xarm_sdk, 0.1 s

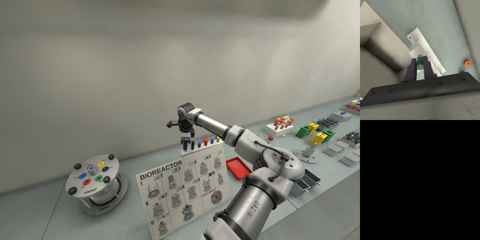R 689 -220 205, 0 0 -100, 93 -36 0, 16. Base. Camera 254 -30 700, 78 -28 -56, -34 -94 0
arm.set_servo_cartesian([688.6, -219.7, 205.3, -179.8, 0.3, 68.7])
arm.set_gripper_position(127)
base.move(0.0, 0.0, 0.0)

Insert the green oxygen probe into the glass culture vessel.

arm.set_servo_cartesian([689.2, -221.0, 252.3, -179.9, 0.3, 68.8])
arm.set_gripper_position(0)
base.move(-0.1, 0.1, 0.0)
